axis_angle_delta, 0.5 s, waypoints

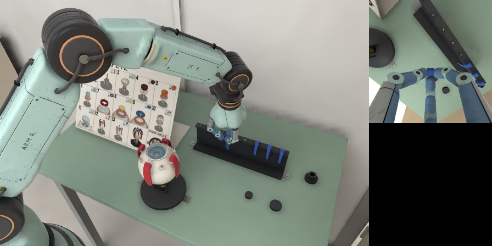R 468 -315 982, 11 6 -99, 34 -94 -2, 7, tips 0 -14 146, 12 7 146, -6 3 143. Base. Camera -121 -520 1646, 62 36 -70, 45 -89 -6

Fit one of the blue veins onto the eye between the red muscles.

position: -4.3 5.1 2.7; rotation: 0.05 0.08 1.00 55.4; gripper: 0.0; thumb: 0.0 0.7 -0.3; index: -0.8 -1.0 -0.6; middle: 0.1 -0.1 -0.1
